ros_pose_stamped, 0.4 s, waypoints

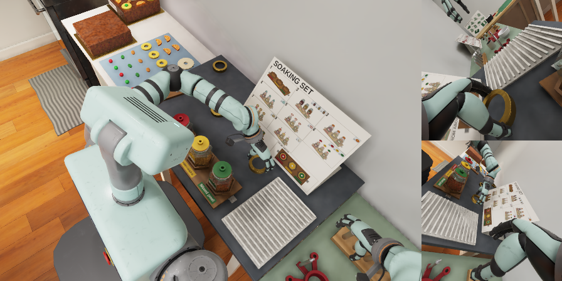R 442 -371 1053, 0 0 -100, 51 86 0, 67, tips 13 0 104, 20 79 106, 6 79 106. L 482 -30 898, 0 0 -100, -26 96 0, 63, tips 13 -3 105, 20 -79 106, 5 -78 105. Base. Camera 65 -275 1745, 33 42 -84, 81 -59 2
right_pose: {position: {x: 0.4423, y: -0.3712, z: 1.0527}, orientation: {x: 0.267, y: 0.964, z: -0.001, w: 0.001}}
right_gripper: {position: 0.0667}
right_thumb: {thumb_x: 0.0128, thumb_y: -0.0002, thumb_z: 0.1045}
right_index: {index_x: 0.0196, index_y: 0.0786, index_z: 0.1056}
right_middle: {middle_x: 0.0056, middle_y: 0.0795, middle_z: 0.1056}
left_pose: {position: {x: 0.4824, y: -0.0302, z: 0.8985}, orientation: {x: -0.133, y: 0.991, z: 0.001, w: 0.001}}
left_gripper: {position: 0.0629}
left_thumb: {thumb_x: 0.0133, thumb_y: -0.0030, thumb_z: 0.1052}
left_index: {index_x: 0.0201, index_y: -0.0786, index_z: 0.1059}
left_middle: {middle_x: 0.0050, middle_y: -0.0783, middle_z: 0.1054}
base: {forward: 0.0000, left: 0.0000, turn_left: 0.000}

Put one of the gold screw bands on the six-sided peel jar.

right_pose: {position: {x: 0.4423, y: -0.3713, z: 1.0526}, orientation: {x: 0.267, y: 0.964, z: -0.002, w: 0.001}}
right_thumb: {thumb_x: 0.0128, thumb_y: -0.0003, thumb_z: 0.1045}
right_index: {index_x: 0.0196, index_y: 0.0787, index_z: 0.1056}
right_middle: {middle_x: 0.0055, middle_y: 0.0802, middle_z: 0.1055}
left_pose: {position: {x: 0.4401, y: -0.0207, z: 0.9674}, orientation: {x: -0.344, y: 0.939, z: 0.001, w: -0.003}}
left_gripper: {position: 0.0482}
left_thumb: {thumb_x: 0.0140, thumb_y: -0.0248, thumb_z: 0.1038}
left_index: {index_x: 0.0191, index_y: -0.0673, index_z: 0.1067}
left_middle: {middle_x: 0.0051, middle_y: -0.0660, middle_z: 0.1044}
base: {forward: 0.0000, left: -0.0001, turn_left: 0.000}
